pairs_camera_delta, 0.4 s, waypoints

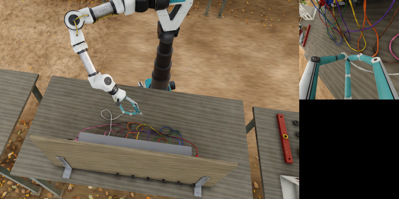R -83 77 1488, 59 61 53, -73 11 67, 11, tips 0 -20 200, 7 0 197, -7 -1 197. Base. Camera 1426, 5 -53 -85

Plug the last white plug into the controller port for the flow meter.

position x=-52 y=-6 z=-54 rotation rx=+2.2 ry=+6.3 rz=+19.5 grip=+5 thumb thumb_x=+0 thumb_y=+0 thumb_z=+0 index index_x=-18 index_y=-2 index_z=-7 middle middle_x=+18 middle_y=-2 middle_z=-7 | base forward=+0 left=+0 turn_left=+0.0
